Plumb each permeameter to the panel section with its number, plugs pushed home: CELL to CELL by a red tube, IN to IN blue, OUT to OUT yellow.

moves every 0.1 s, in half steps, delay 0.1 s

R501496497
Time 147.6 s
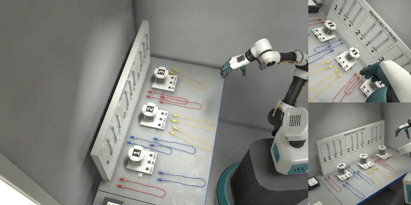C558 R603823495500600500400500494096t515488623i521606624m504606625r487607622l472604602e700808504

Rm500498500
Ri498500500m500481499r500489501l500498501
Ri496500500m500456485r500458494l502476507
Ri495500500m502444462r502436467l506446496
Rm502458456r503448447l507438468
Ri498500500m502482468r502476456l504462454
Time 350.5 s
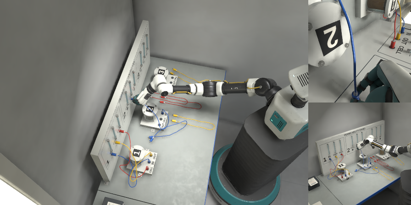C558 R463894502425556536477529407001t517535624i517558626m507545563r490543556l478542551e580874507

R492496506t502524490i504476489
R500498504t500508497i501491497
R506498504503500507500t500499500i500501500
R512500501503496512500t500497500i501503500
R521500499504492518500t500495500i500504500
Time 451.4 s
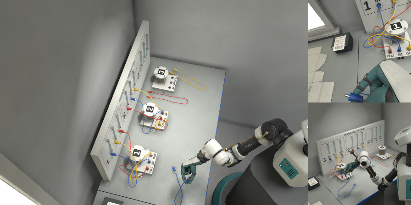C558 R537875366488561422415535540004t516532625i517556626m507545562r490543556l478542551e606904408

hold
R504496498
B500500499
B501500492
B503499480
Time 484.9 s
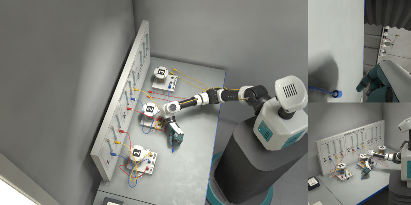C558 R525929439472557423594500465012t515527624i515566625m506543575r490540566l478540559e590892505

R498536487
R501532493
R501522497
R502514499
R503506501
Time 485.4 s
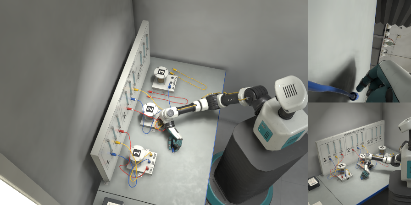C558 R524938436472557423594500465012t515527624i515566625m506543575r490540566l478540559e590896497

hold
R503500501
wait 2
Rt501505500i500496500
R502498499
Rt501505500
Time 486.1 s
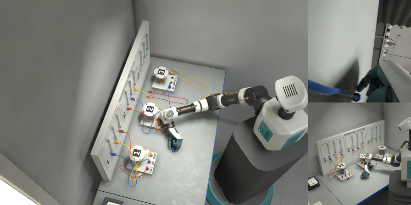C558 R524939436472557423594500465012t514528624i515566625m506543575r490540566l478540559e590896497

Rt501504500i501495500
Rt501504500i501495500
Rt501504500i501494500
Rt501502500i501493500
Rt501509497i502488496m500500499r500500499
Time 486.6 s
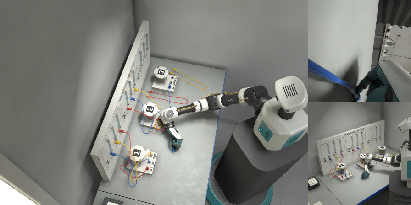C558 R524939436472557423594500465005t515533625i515563626m506543574r490540566l478540559e590896497

Rt502519493i504479492m500500497r500500497l501500498
Rt503527488i505472487
Rm500500497r500500497l501501497
Rt503525489i505472487m500500497r500500497
Rm500500497l500500498
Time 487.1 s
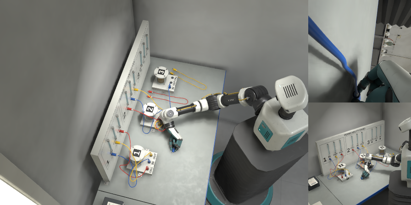C558 R524938436472557423594500466000t515537623i517561626m506543572r490540563l479540557e590896497

Rm500500497r500500497l500500498
hold
Rm500500497r500501497l500501498
hold
Rm500500497r500501497l500501498
R502494499
R502486499m500501497r500501498l500501498
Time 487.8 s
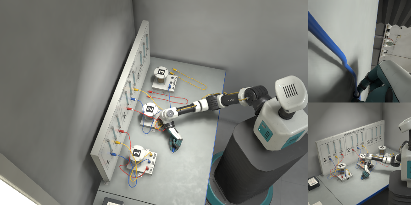C558 R524939436472557423594500465000t515537623i515561626m507544566r490541558l478541553e590896497

R502466499503500501500t502521492i505475489
R502444499504502505500t501513496i503482494r500501499
R499418503511504508500t500510497i502486495m500501499r499501499
R495394507519506513500
R485378514528510517500
